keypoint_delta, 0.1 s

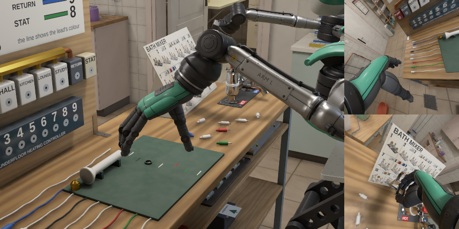R 136 450 1658, 0 100 1, -75 0 66, 25, tips 15 28 124, 21 68 125, 4 68 125, -13 63 121, -27 64 110. L -29 375 798, -1 100 1, 100 1 -1, 96, tips 15 12 123, 21 -106 124, 4 -106 125, -13 -107 122, -28 -104 102. Base. Camera 648, 0 36 93, 100 0 0

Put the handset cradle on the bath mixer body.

R532499546490501512510501490t501514496i500491498m500495499r500501500l500500500 L500500500 B500500500
